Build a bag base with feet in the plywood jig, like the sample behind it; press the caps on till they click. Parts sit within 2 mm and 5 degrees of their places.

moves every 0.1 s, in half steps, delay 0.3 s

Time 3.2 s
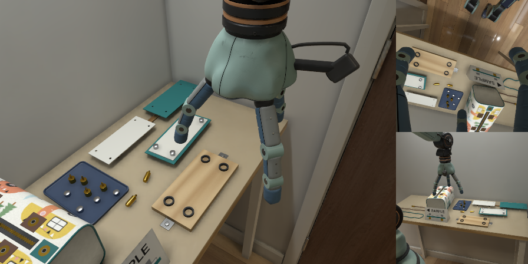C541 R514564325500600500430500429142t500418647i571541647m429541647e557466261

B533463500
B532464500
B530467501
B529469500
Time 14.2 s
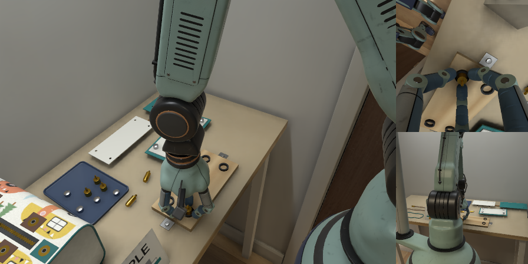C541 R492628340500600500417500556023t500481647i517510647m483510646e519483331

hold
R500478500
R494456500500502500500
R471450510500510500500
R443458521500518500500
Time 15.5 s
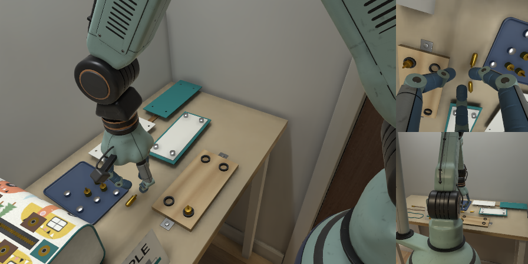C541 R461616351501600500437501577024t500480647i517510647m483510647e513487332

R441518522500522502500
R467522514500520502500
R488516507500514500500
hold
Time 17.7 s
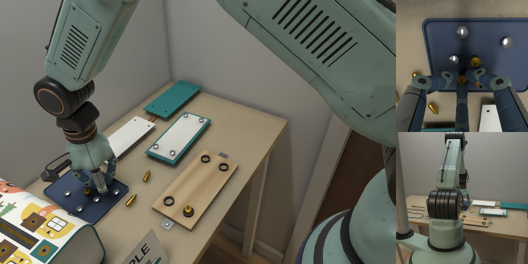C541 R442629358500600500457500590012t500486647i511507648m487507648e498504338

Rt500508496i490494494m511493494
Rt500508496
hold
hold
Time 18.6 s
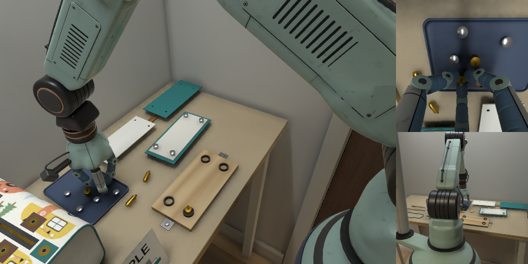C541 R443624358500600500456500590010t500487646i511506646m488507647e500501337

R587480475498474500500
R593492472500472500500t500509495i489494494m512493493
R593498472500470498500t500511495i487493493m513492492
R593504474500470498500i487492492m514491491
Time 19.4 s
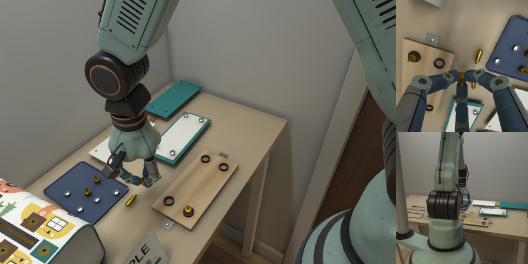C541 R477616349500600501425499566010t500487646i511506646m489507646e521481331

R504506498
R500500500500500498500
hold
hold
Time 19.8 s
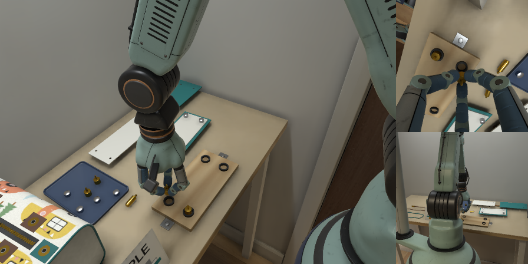C541 R481620347499600500417500556010t500487646i511506646m488507647e521481331

R500516500
R500534500
R500538500
R498532500t500506498i493496497m508495496
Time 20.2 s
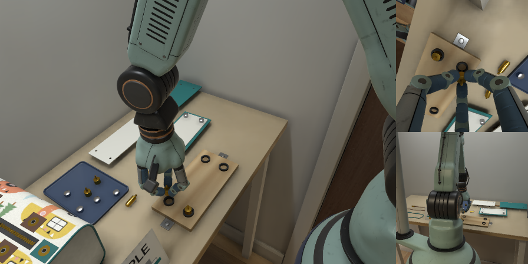C541 R481620347500600500417500556010t500487646i511506646m488507647e520482332

R500520500t500502499i498499499m503498499
Rt500499500i501501500m499501500
Rt500497500i502502500m497502501
Rt500495499i504503499m495503500
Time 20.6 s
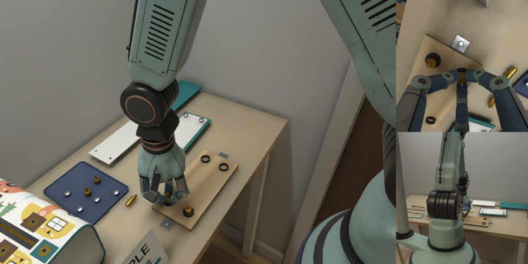C541 R481627347500600500417500556011t500486647i511506647m489506646e515486334

Rm495503501
Rt500499500m494503502
Rm494504502
Rm493504502
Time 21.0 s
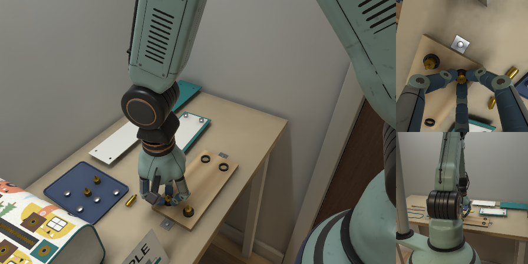C541 R481628347500600500417500556017t500481646i515509646m488507645e515486334

Rm493504503
Rt500499500m499501501
Ri501500501m501499500
Rm502499499
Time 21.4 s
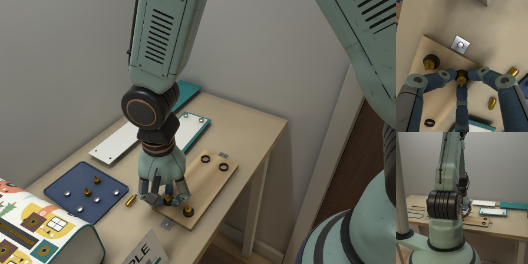C541 R481628347500600500417500556023t500482646i516510646m482511647e515486334

R500496500
R500476500
R494454502
R465450512
R433460524
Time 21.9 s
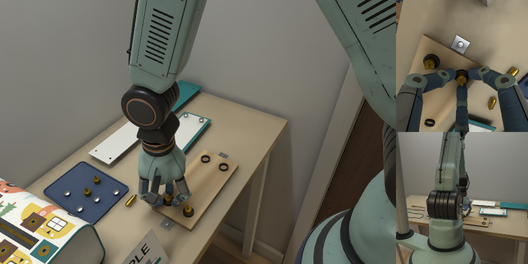C541 R481624347500600500417500556023t500481646i517510647m483510647e516485333

R412476533
R402490538
R402498538
R400502536
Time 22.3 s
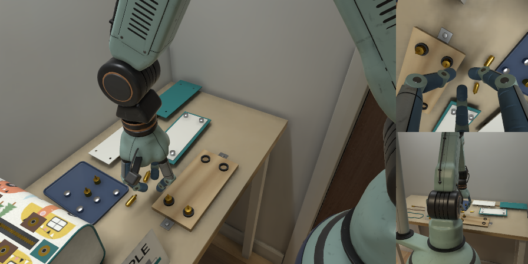C541 R469617352500600500417500556023t500481646i517510647m483510647e517485333

R404504536
R408508535
R433518526
R461524514
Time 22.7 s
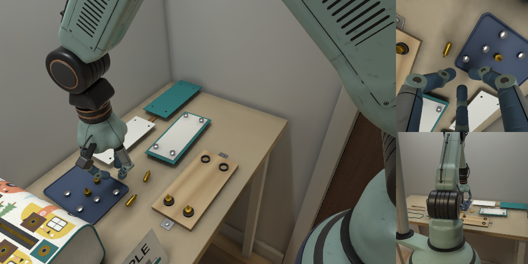C541 R447617360501600500417501556023t500481646i517510647m483510647e506495336

R484516505
R496506502
hold
R500500500
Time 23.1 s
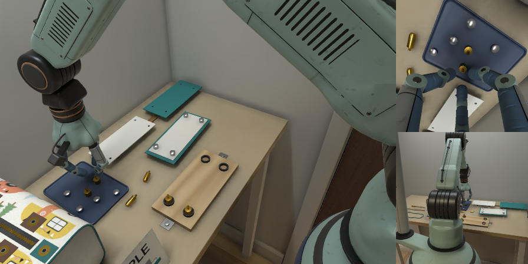C541 R437621364501600500417501556023t500481646i517510647m483510647e499503338

R500502500
R502518500
R502534500
R502538500
R500534500
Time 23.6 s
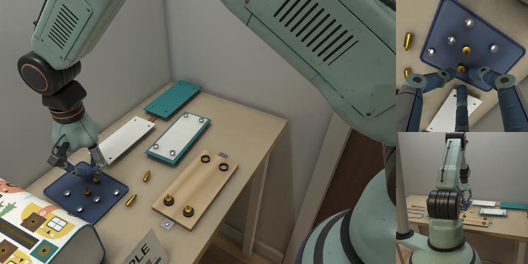C541 R437622364500600500417500556023t500481646i517510647m483510647e499504339

R500522500
R500506500
hold
Rt500505500i495497500m504497500
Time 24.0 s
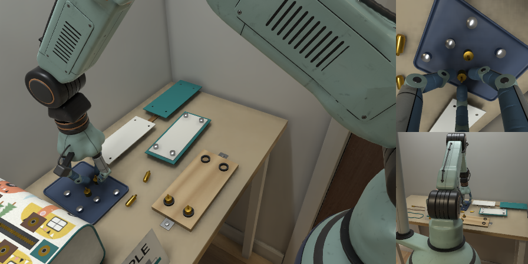C541 R437629364500600500417500556023t500481646i517510647m483510647e496508340

hold
Rt500505500i495497499m504497500
Rt500505500i494497499m505498500
Rt500505500i495497500m505498500
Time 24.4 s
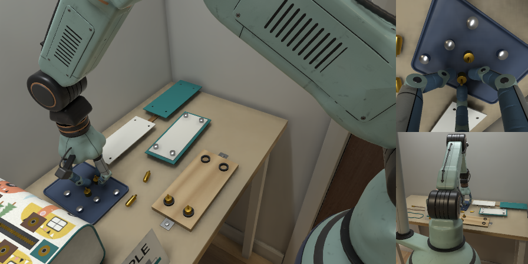C541 R437629364500600500417500556016t500485647i514508647m485508647e496508340

Rt500502499i497498498m503498498
Rt500505497i492495495m508495495
Rt500509494i487493491m513492491
Rt500511494i486493492m514492492
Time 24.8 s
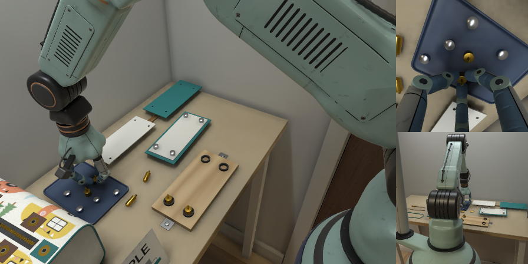C541 R438629364500600500417500556011t500487647i511507648m487507648e497507340

Ri487493492
Rt500510495
hold
hold
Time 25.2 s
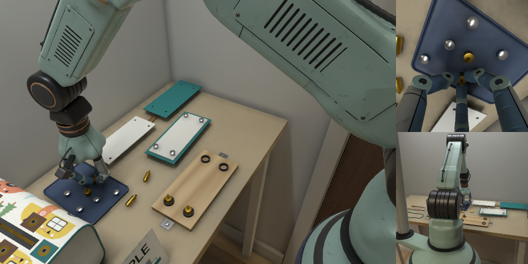C541 R438629364500600500417500556010t500488646i510506646m488506646e496508340

R500476500
R504452502
R526440506
R555442513
R581458517
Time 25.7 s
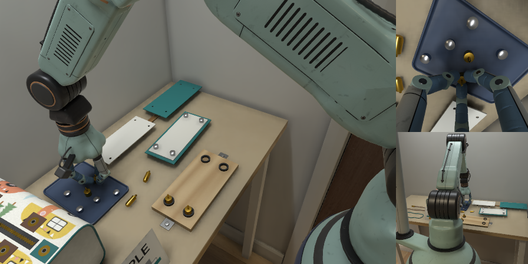C541 R437626364500600500417500556010t500488646i510506646m488506646e498504339

R595480520
R601494522
R602498524
R600500524
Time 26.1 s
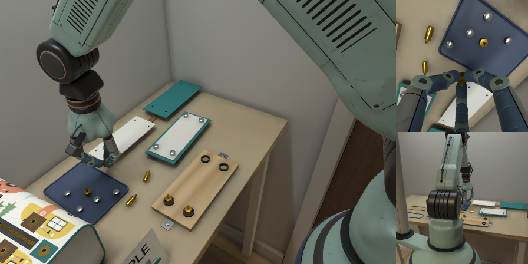C541 R454615367500600500417500556010t500488646i510506646m488506646e510493339

R602500524
R599500522
R601500522
R597504522
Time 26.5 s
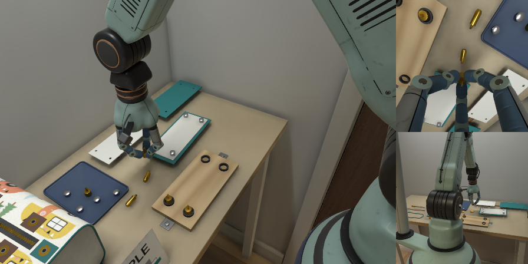C541 R473615372500600500417500556010t500488646i510506646m488506646e521485341

R593510521
R567518514500500500500
R539524508
R516518503
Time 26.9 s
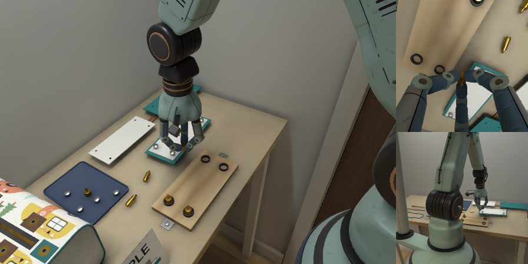C541 R495616377500600500417500556010t500488646i510506646m488506646e530481343

hold
hold
hold
hold
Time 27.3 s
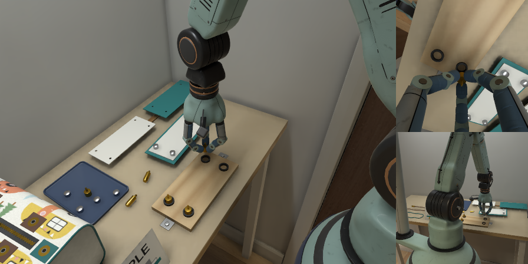C541 R502620378500600500417500556010t500488646i510506646m488506646e531482345

R500518502
R500534502
R498538502
R498532500t500507496i491495495m510494494
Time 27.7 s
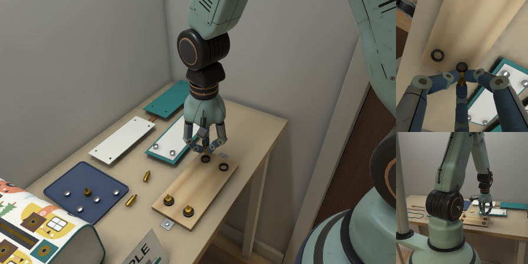C541 R502620378500600500417500556010t500488646i510506646m488506646e530483346

R500520498t500503499i497498499m504498499
Rt500499500i501501500m499501500
Rt500497500i503502500m497502500
Rt500496499i504503499m495503500
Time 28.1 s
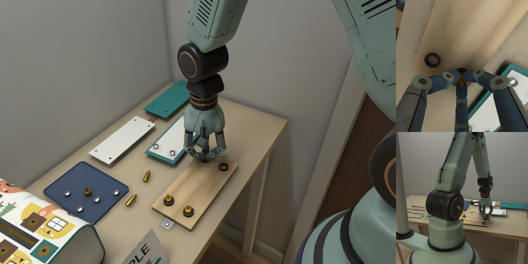C541 R502627378500600500417500556010t500487646i510505646m488506646e527486349

Ri503502500
Rt500498500
Ri502501500m496503502
Rt500499501m499501501
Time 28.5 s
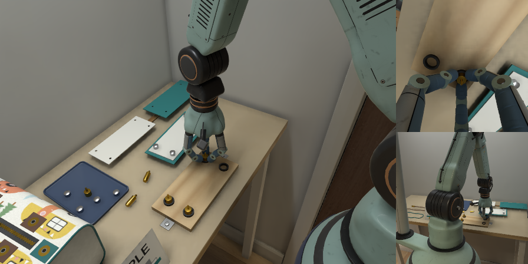C541 R502628378500600500417500556017t500483646i514508646m486507645e527487350

Ri501501500
Rt500499500
Ri501501501
hold
R500496500
R500474500
R494452498500496500500
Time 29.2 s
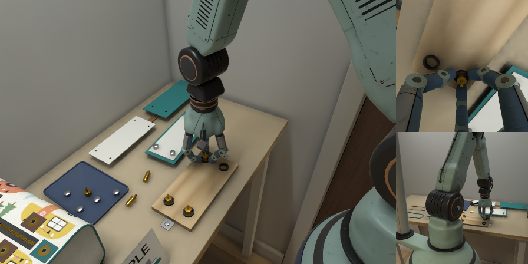C541 R502628378500600500417500556023t500481646i517510647m483509647e527487350

R463450488500488500500
R428460476500480500500
R408478467500474498500
R400490466500474500500
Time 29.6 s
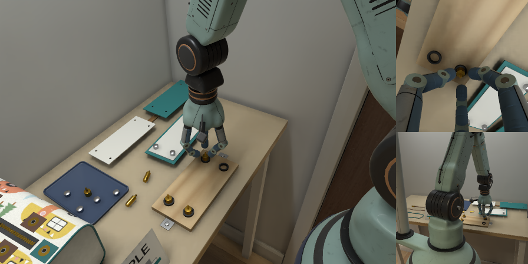C541 R499620377500600500415499553023t500481646i517510647m483509647e529483345

R400498466498474500500
R400500466498474500500
R400502466500474502500
R398500466500474502500
